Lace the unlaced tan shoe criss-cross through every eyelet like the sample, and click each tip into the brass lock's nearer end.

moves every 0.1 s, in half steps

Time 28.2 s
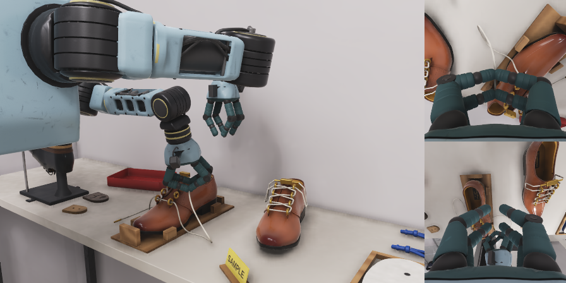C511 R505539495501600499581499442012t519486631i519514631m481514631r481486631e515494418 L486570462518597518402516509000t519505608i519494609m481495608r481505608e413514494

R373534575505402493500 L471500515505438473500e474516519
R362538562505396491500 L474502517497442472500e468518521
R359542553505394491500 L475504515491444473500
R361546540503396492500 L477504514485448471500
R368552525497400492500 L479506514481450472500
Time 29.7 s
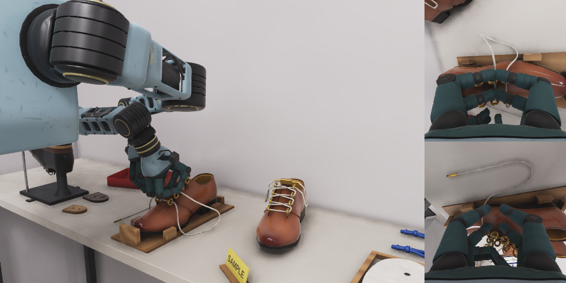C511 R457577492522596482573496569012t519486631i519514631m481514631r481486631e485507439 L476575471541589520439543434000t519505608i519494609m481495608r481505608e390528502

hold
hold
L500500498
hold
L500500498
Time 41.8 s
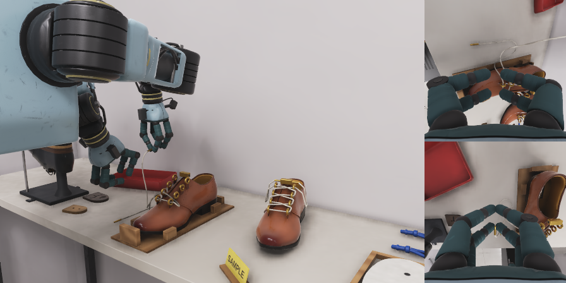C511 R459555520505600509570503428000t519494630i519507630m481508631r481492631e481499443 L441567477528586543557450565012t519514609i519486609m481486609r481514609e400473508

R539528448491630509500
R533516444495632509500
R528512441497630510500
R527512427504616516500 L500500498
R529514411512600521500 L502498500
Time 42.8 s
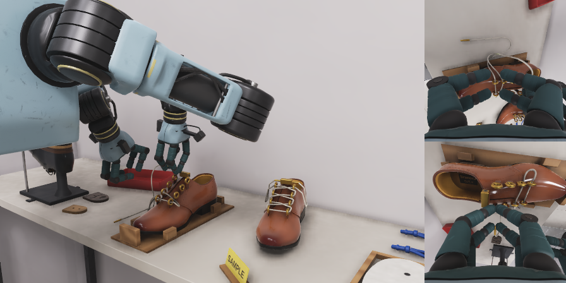C511 R473562487488597522447513416000t519494630i519507630m481508631r481492631e514517408 L449564480528586543557450565012t519514609i519486609m481486609r481514609e400471508

R537516424 L578468536e507482489
R532514442 L571484529
R526512455 L562504516
R517506470 L549516505
L534520499
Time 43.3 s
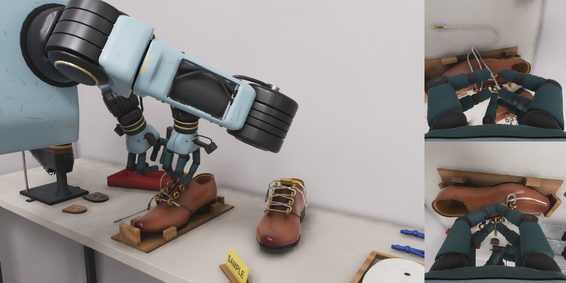C511 R479565476486596525445514418000t519494630i519507630m481508631r481492631e519518393 L463562485527586543557450565012t519514609i519486609m481486609r481514609e403470505

L520514498
hold
hold
hold
hold
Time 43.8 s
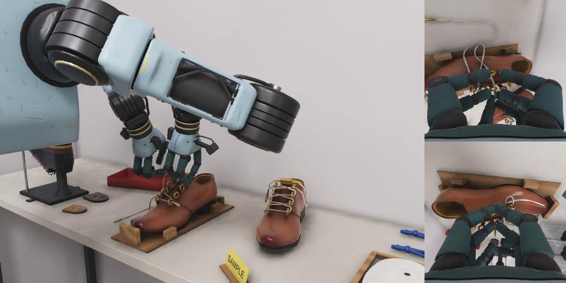C511 R480565475486596525445514418000t519494630i519507630m481508631r481492631e519518392 L466564485528586543557450565012t519514609i519486609m481486609r481514609e405472504

hold
hold
R496500500 L496500500
hold
hold
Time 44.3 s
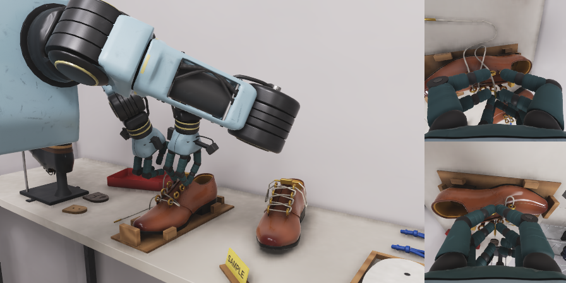C511 R479565475486596525445514418000t519494630i519507630m481508631r481492631e519518392 L466564485528586543557449565012t519514609i519486609m481486609r481514609e405472505

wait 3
L498498500
L500502500
L504510502
L506516501
L506516503
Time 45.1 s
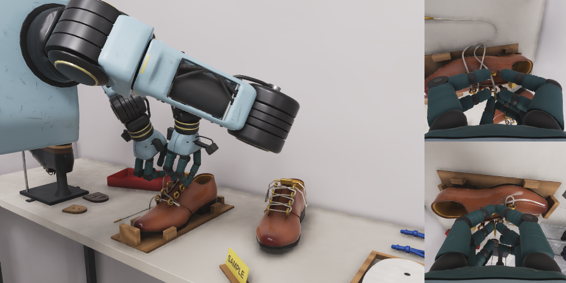C511 R479565475486596525445514418000t519494630i519507630m481508631r481492631e519518393 L466565486528586543557449565012t519514609i519486609m481486609r481514609e405473504

L504512504
hold
hold
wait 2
Lt500495500i500505500m500505500r500495500
hold
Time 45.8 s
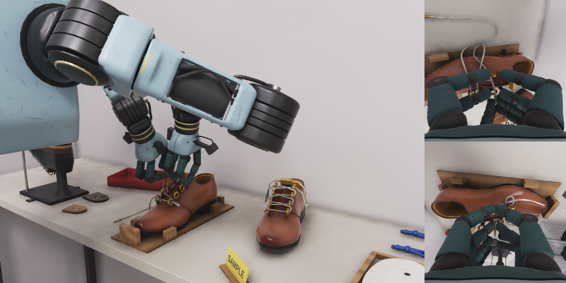C511 R479565475486596525445514418000t519494630i519507630m481508631r481492631e519518393 L467567486528586543557450565011t519514609i519486609m481487609r481514609e406474504

Lt500495500i500505500m500505500r500495500
Lt500495500i500505500m500505500r500495500
Lt500495500i500505500m500505500r500495500
Lt500495500i500505500r500495500
Lt500498498i500503498m500503498r500497498
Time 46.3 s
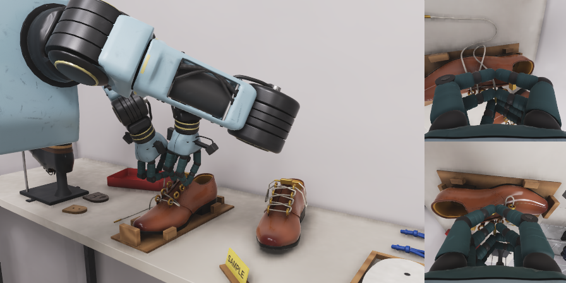C511 R479565475486596525445514418000t519494630i519507630m481508631r481492631e519518393 L467567486528586543557449565000t519506610i519493610m481493610r481507610e406474504

Lt500495496i500508494m500508494r500492494
Lt500493494i500512491m500512491r500488491
Lt500492494i500512490m500513490r500488490
Li500511491
hold
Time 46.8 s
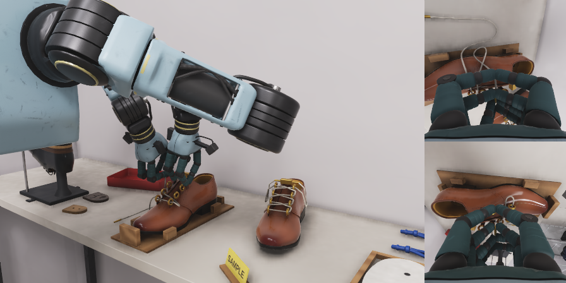C511 R479565475486596525445514418000t519494630i519507630m481508631r481492631e519518393 L467566486528586543557449565000t519505608i519495609m481495609r481506609e406474504

hold
hold
Rm500497499r500504499
Rt500498500i500501499m500500499r500500499
Rt500493501i500505501m500504500r500496500
Rt500492501i500507501m500506500r500495500
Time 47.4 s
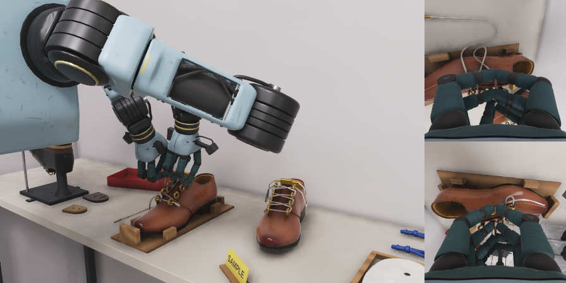C511 R479565475486596525445514418003t519490631i519509630m481510631r481490631e519518393 L467567486528586543557449565000t519505608i519495609m481495609r481506609e406474504

Rr500495501
Rr500497500
hold
hold
R502498498
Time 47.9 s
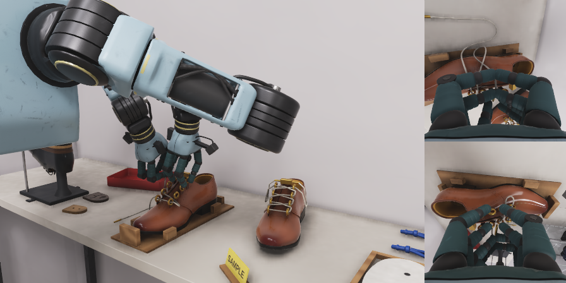C511 R479565475486596525445514418012t519486631i519514631m481514631r481486631e519518393 L467567486528586543557449565000t519505608i519495609m481495609r481506609e406474504

R506498495
R517500490
R531506487502498500500
R543518488504494500500 L496504498502494502500
R553532491506490499500 L494514499504482504500
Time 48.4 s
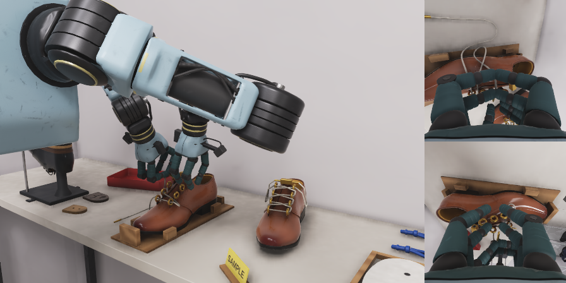C511 R485567474486595526446515417012t519486631i519514631m481514631r481486631e520517389 L467567486527586544556449565000t519505608i519495609m481495609r481506609e406475504

R548540495506488499500 L494522499507472507500
R534538497506492499500 L492526499507464509500
R520530498 L494522497507468507500
R508516499502498500500 L494514497
hold
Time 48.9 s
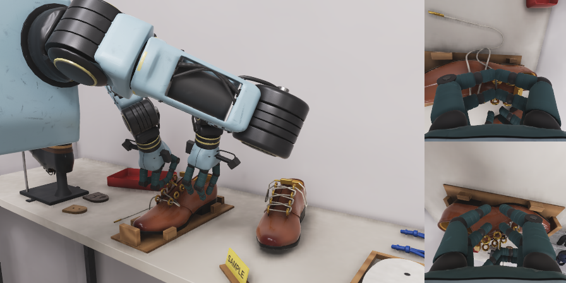C511 R491573473484595528450517415012t519486631i519514631m481514631r481486631e521518384 L466571486514585551546449573000t519505608i519495609m481495609r481506609e412479500

hold
hold
hold
hold
R494502499t500505500i500494500m500495500r500505500 L502500502500494504500
R492502501 L506500503499490508500
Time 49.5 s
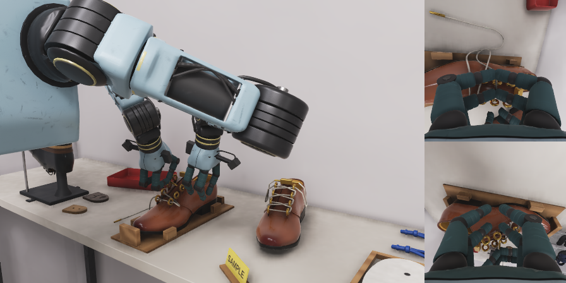C511 R491574473484595528450517415008t519488631i519512631m481513631r481488631e521518384 L466571486511585551545449574000t519505608i519495609m481495609r481506609e413480500

R490504501t500506500 L510502503499490508500
R490504501t500506500i500494500m500495500r500505500 L512504499
R490504501t500506500i500495500m500495500r500505500 L512504495500494500500
R490504501t500504500m500495500 L513506491
Rt500503499i500495498m500497499r500503499 L513508489500494500500
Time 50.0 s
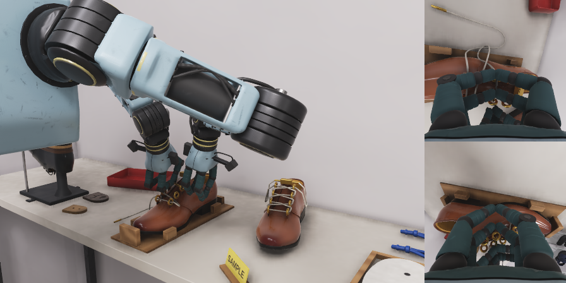C511 R489575474484595528450517415000t519494632i519508632m481507631r481493631e520519385 L469572486507585551542451576000t519505608i519495609m481495609r481506609e416482497

Rt500505498i500492497m500494498r500506498 L513508489500492500500
Rm500495498r500505498 L513506489500490500500
Rt500505498i500492497m500495498r500506498 L511504489500492498500
Ri500493497r500505498 L505502491500494498500
hold
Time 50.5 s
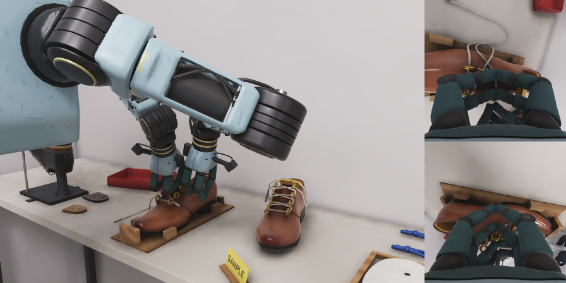C511 R489575474484595528450517415000t519495632i519507632m481506631r481494631e520519385 L471574483504586552538451578000t519505608i519495609m481495609r481506609e418485495

Rt500504498i500494497
Rt500503498
hold
hold
hold
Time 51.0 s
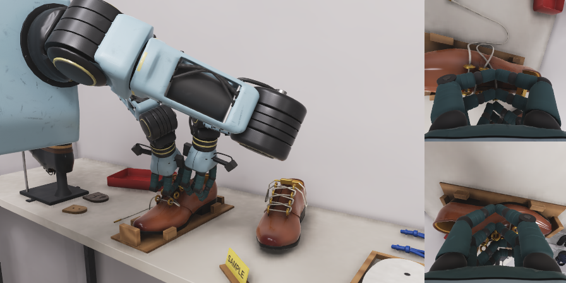C511 R489575474484595528450517415000t519494631i519506632m481506631r481494631e520519385 L471574483504586552538451579000t519505608i519495609m481495609r481506609e418485494

Lm500511491r500489491
Lt500497497i500506495m500507494r500493494
Lt500504499i500498498m500498498r500501498
Lt500508500i500492500m500492500r500507500
Rt500503498i500495497 Lt500508501i500492501m500491500r500508500
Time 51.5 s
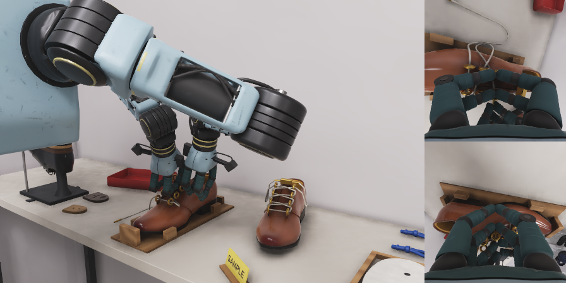C511 R489575474484595528450517415000t519494631i519506632m481506631r481494631e520519385 L471574483504586552538451579003t519510608i519491608m481491608r481509608e418485494

Lm500493501
Rm500496498r500504498
hold
Rt500502499 Li500499500
hold
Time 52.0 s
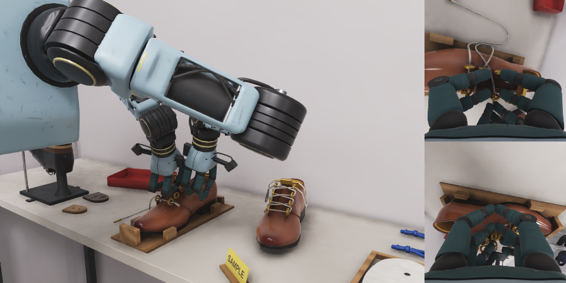C511 R489575474484595528450517415000t519494631i519506631m481507631r481494631e520519385 L471574483504586552538451579011t519514609i519486609m481486609r481514609e418485494

Ri500496498 L498498500
Rm500496498 L496494498
L493488495502502500500
L487482491509510493500
L483480490518520484500
Rr500503498 L479480490526528477500e501464492
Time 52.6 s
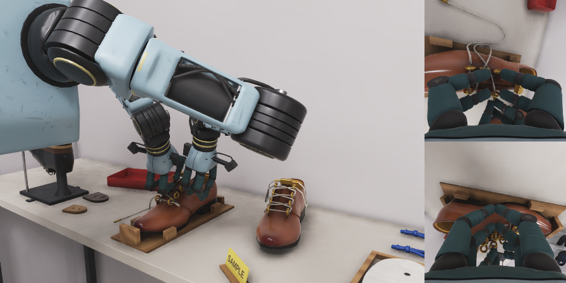C511 R489575474484595528450517415000t519494631i519506631m481507631r481494631e520519385 L470571482511582556540444573012t519514609i519486609m481486609r481514609e418483495

L479480490526530477500
L483486492520522482500
Rt500502499m500497498
hold
hold
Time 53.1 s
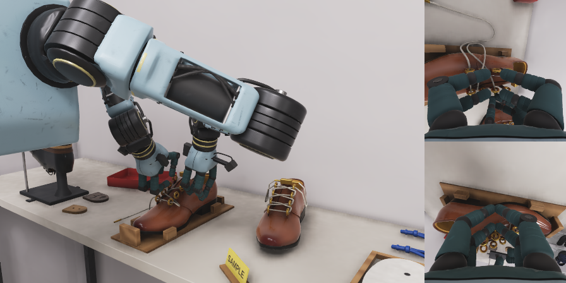C511 R489575474484595528450517415000t519494631i519506631m481507630r481494630e520519385 L468569481526574562542433561012t519514609i519486609m481486609r481514609e419478493

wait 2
Rt500501499i500498499m500498499r500502499
R498498498t500496500i500503500m500502500r500497500
Rt500491500i500509500m500507500r500492500
Rt500490501i500511501m500509501r500491501
Ri500508501m500507501
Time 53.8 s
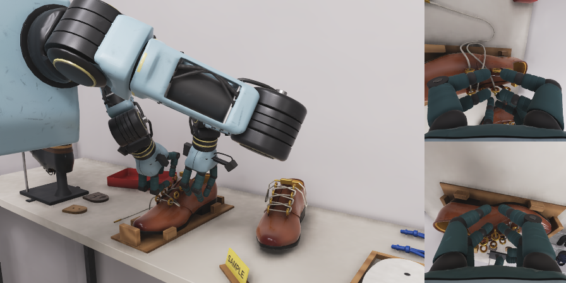C511 R489575474484595528450517415013t519485631i519514631m481513631r481487631e520519385 L468569481526574563542433561012t519514609i519486609m481486609r481514609e419478493

Rt500497500i500504500r500497500
R496500498502502498500t500501500i500501500m500501500r500499500
R492498501505506493500t500501500i500499500
R488496501509510489500t500501500
R482496504513514485500t500501500
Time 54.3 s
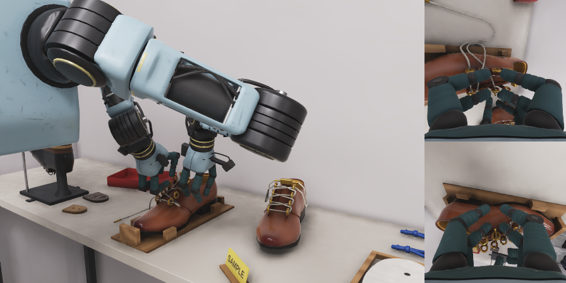C511 R489574474489594531448521417015t519484631i519516631m481515631r481485631e520519385 L468569481526574562542433561012t519514609i519486609m481486609r481514609e419478493

R480496504513514485500i500499500m500499500
R480496504509510489500r500501500
R484496504505506493500t500501500i500499500
hold
hold
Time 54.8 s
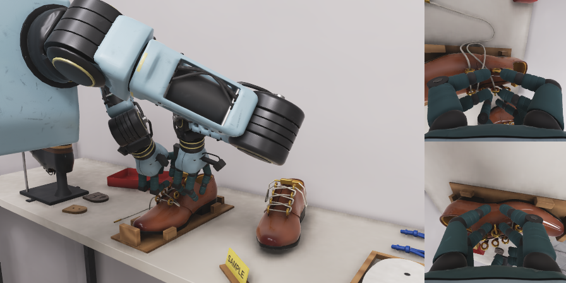C511 R486574475497593536445529422013t519486631i519515631m481514631r481486631e519521385 L468569481526574562542433561012t519514609i519486609m481486609r481514609e419478493

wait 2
Rt500505500i500495500m500495500r500504500
hold
Rt500505500i500495500r500505500
Rt500505500i500494500m500495500r500505500
Rt500505500i500495500m500495500r500505500
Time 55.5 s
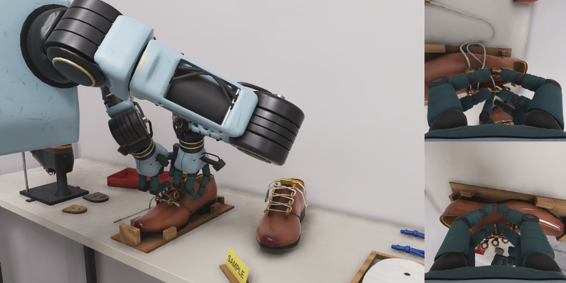C511 R486574475497593537445529422002t519491631i519509631m481509631r481490631e519521385 L468569481526574562542433561012t519514609i519486609m481486609r481514609e419478493

Rt500505500i500495500m500498500r500505500
Rt500502499i500496498m500496498r500504498
Ri500496497m500495497r500505497
Rt500501498r500504497
hold
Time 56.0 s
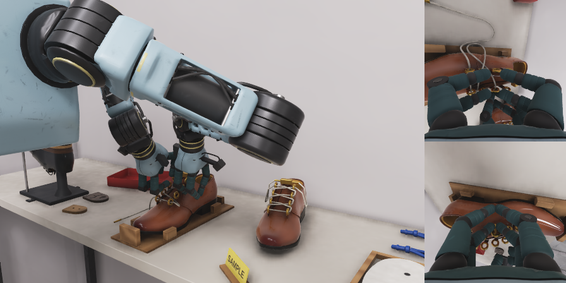C511 R486574475497593537445529422000t519493631i519507631m481508631r481492631e519521385 L468569481526574562542433561012t519514609i519486609m481486609r481514609e419478493

hold
hold
R504498496 L496488496
R511498491 L491480491498498498500
R526496481496500496500 L484478484493484487500
R540492474489500493500 L479482476485466473500
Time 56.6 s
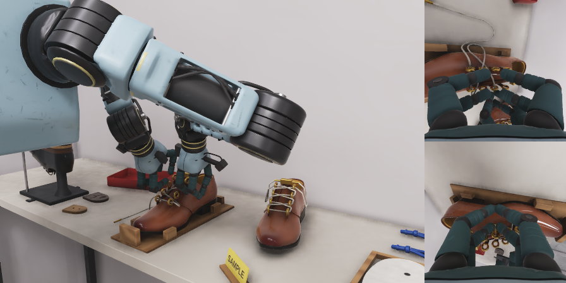C511 R488574473497593536445529422000t519493630i519507630m481508631r481491631e520520384 L467567480526574562539433563012t519514609i519486609m481486609r481514609e418477493

R559484466479498488500 L477490470476446458500
R573470462468496483500 L477498468468430447500
R579444466464494480500 L476504466464422441500
R576416474462496478500 L478506464463418437500
R572392481462496480500 L480506462461416436500e488548517
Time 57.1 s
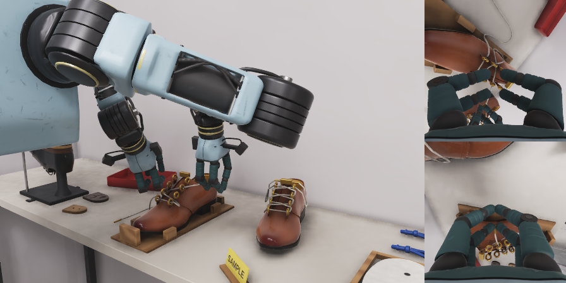C511 R502567467507598518450519416000t519493630i519507630m481508631r481491631e523514384 L463566474525578558484444582012t519514609i519486609m481486609r481514609e416484497

R569378483464496480500 L482504464461416436500e487548515
R567370485464496480500 L486504463461416436500
R565370487466496481500e509418549 L490502465461416436500
R561376488470496483500e508406541 L498500464462416438500
R559390488474494485500e507402527 L507496465462414440500
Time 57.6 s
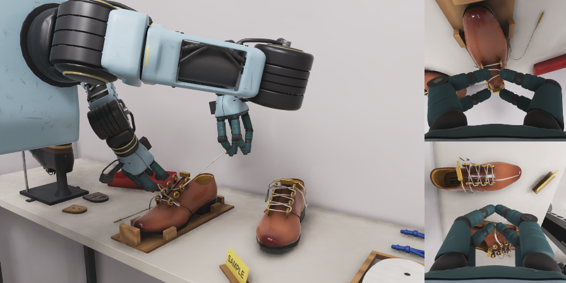C511 R517543463519598495454505412000t519493630i519507630m481508631r481491631e525500393 L461567466528581552423486563012t519514609i519486609m481486609r481514609e413494500

R548420493483484490500e503422514 L521494466462412444500
R536456502490468497500e502440502 L535494466460412446500e501538492
R520498520494440505500e500464502 L545492469459412448500e502556482
R506530540495412511500 L547492471459412448500e500558482
R495550555495390513500 L548490473459412448500e500560480
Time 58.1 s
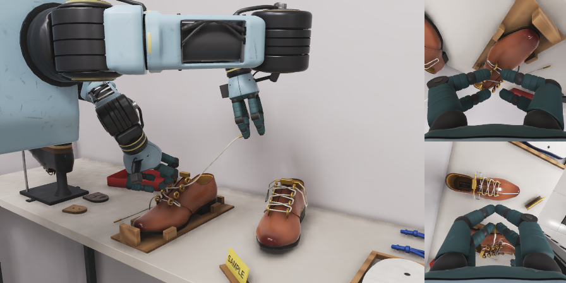C511 R524535465522597493481498402000t519493630i519507630m481508631r481491631e525488394 L468566459528584547405530504012t519514609i519486609m481486609r481514609e413505497

R486558562495380515500 L546488475459412448500e500554478
R480562562497376514500 L546486477459412448500e500550476
R476564563498376516500 L544486479459414450500e500546476
R474562559498376516500 L536488482463424455500
R469558555495374515500 L529490487470438463500
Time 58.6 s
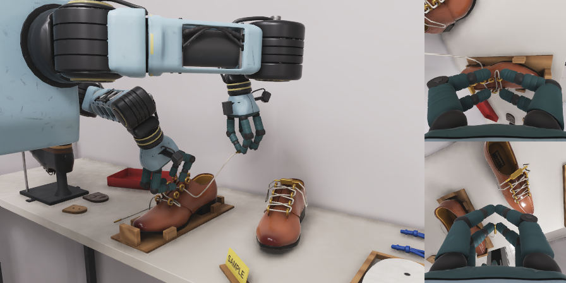C511 R521547478512599504560497420000t519493630i519507630m481508631r481491631e524493399 L478564455531586540436550442012t519514609i519486609m481486609r481514609e414515493

R460546546495374511500 L518494494481460476500
R449532535493374507500
R442522524492374505500 L500498498497492494500
R439514516492374503500
R439512512492374501500
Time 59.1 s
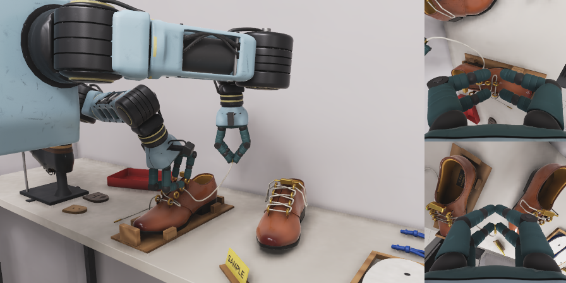C511 R512554485502600504600499495000t519493630i519507630m481508631r481491631e521496407 L481563454533586539453551428012t519514609i519486609m481486609r481514609e413518491

R435510509490378497500
R420512504485392489500
R402512502482408480500 L498498502
R381512500481426468500 L500492516
R371514499482442462500 L503484534
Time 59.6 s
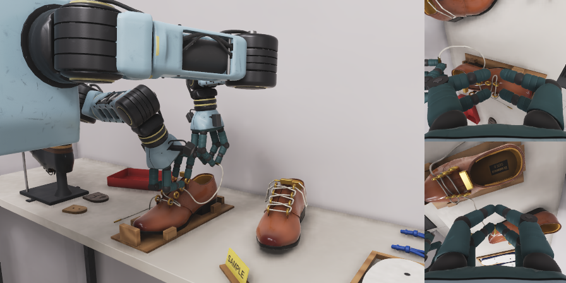C511 R496557486510599497577494563000t519493630i519507630m481508631r481491631e516495416 L481563455533586539453551428012t519514609i519486609m481486609r481514609e413518491

R378514502486458465500 L508474558
R392514507491472475500 L510468575
R409514513 L513464585
R421514518497494494500 L513468587e468472543
R437512516 L506484578
